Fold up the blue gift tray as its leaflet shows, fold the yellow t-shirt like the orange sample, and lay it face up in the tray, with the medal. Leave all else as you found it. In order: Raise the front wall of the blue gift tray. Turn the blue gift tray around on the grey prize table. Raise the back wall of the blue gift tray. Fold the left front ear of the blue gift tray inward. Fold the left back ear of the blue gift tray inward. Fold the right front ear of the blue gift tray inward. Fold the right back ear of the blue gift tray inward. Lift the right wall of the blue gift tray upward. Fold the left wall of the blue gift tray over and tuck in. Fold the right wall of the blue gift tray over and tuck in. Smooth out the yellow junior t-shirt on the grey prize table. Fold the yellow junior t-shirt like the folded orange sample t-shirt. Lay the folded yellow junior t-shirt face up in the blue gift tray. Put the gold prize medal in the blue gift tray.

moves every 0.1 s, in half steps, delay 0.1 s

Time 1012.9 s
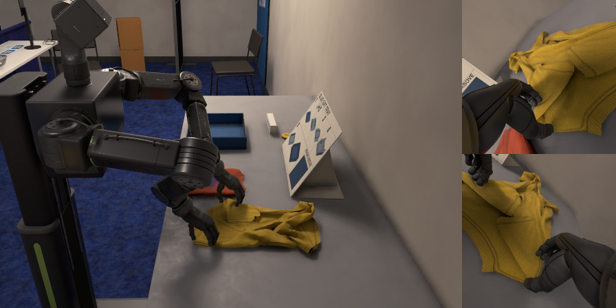C528 R478697491500600500598500482044t513511605i517567605m503568606r490568603l477569591e478605442 L497698539500600500405500532044t513489604i518432605m503432605r489431602l477430592e456618612

R497500497
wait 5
R498500499m500499500 L498500499
R498502499 L498502499
R498504499 L498504499
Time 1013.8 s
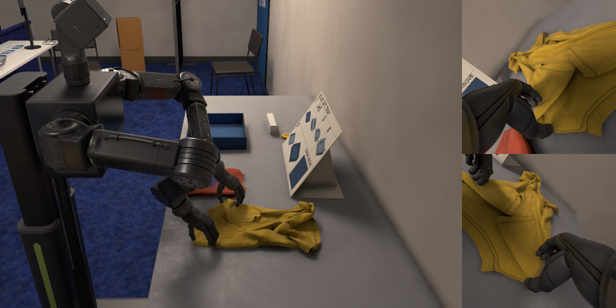C528 R478698490500600500598500482044t513511605i517567605m503568606r490568603l477569591e478606442 L498698539500600500405500532044t513489604i518432605m503432605r489431602l477430592e456618611

R498506499m500500499 L498504499m501500501
R498506499 L498504499
R498506499 L498504499i500500501
hold
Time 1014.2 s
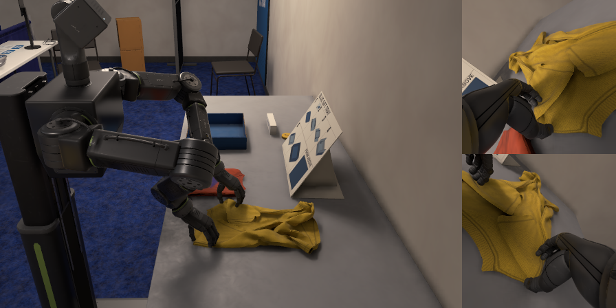C528 R478698490501600500598499482044t513511605i517567605m503568604r490568603l477569591e478606442 L498698539501600500405501532044t513489604i518433605m504433605r489431602l477430592e456619611

hold
Rm500499501 L498506499
hold
Ri500501500
hold
Lm500499500
Li500498499
Ri501501501
Li501498500m500498501
Rt500505500i500495501m500495501r500495500l500494500 L498502499t500495500i500504500m500504500r500505500l500506500
R498502499i500495500m500495500
Rt500505500i500494500m500495500r500495500l500494500 Lt500495500i500505500m500504500r500505500l500505500
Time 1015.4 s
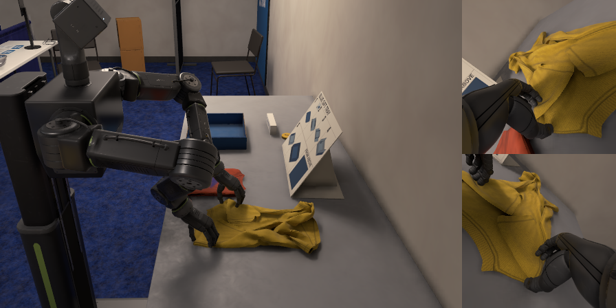C528 R478698490501600500598499482043t513512605i518567606m503567605r490567603l477568591e478606442 L498698539501600500405501532042t513488604i518433605m503433605r489432602l477432592e456619611

R497504500t500505500i500493499m500495500r500494499l500494500 Lt500496500i500505500m500504500r500505500l500505500
Ri500493500m500495500r500494499l500494500 L496504502t500496500m500504500r500505500l500505500
Rt500505500i500493500m500495500r500495500l500495500 Lt500496500i500504500m500504500r500505500l500505500
Rt499505500i500494500m500495500r500496500l500495500 Lt500496500i500504500m500504501r500505500l500505500
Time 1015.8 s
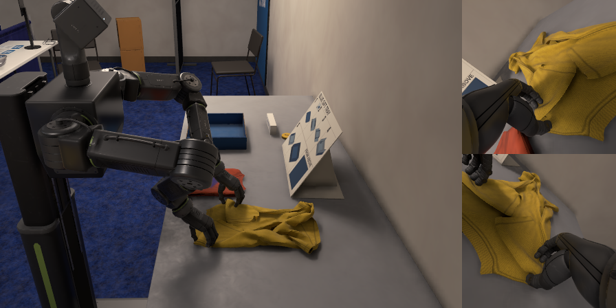C528 R478698490501600500598499482030t513518605i518560606m503561605r490559602l477559591e478606442 L498698539501600500405501532032t513482604i518438605m504439605r489439602l477439592e456619611

Rt499505499i500493499m500495500r500496500l500495500 L497504500t500496500i500504500m500504501r500505500l500505500
Rt500505499i500493499m500495500r500495500l500496500 Lt500496500i500504500m500504500r500505500l500505500
Rt500505500i500494500m500496500r500495500l500496500 Lt500496500i500504500m500505500r500505500l500505500
Ri500495500m500496500r500495500l500496500 L497506500t500496500i500504500r500505500l500505500
